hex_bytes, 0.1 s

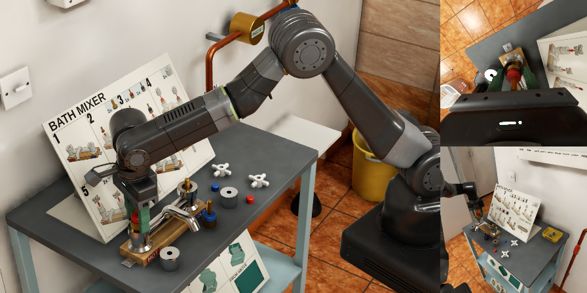R -176 951 1130, 0 100 0, -57 0 82, 43. Base. Camera 1046, 0 56 83, 100 0 0

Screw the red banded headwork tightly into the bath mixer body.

8008008008017FF6419BC800800800
